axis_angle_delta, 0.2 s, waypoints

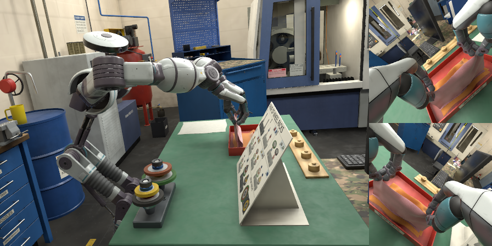R 789 -331 141, 1 0 -100, 100 5 1, 0, tips 22 51 150, 30 69 153, 6 68 152. L 806 -143 140, 0 0 -100, -96 29 0, 0, tips 22 -52 150, 30 -71 153, 6 -70 152. Base. Camera 668 -1687 546, -9 96 -28, 99 6 -11

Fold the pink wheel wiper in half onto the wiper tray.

right position: -0.1 0.0 -0.6; rotation: -0.81 0.36 -0.47 0.3; thumb: 0.1 0.8 -0.3; index: -0.1 -0.6 -0.2; middle: 0.0 0.0 0.0
left position: -0.1 0.0 -0.6; rotation: 0.00 0.24 0.97 0.9; thumb: 0.1 -0.7 -0.2; index: 0.0 0.7 -0.2; middle: 0.0 0.1 -0.1
base: 0.0 0.0 0.0
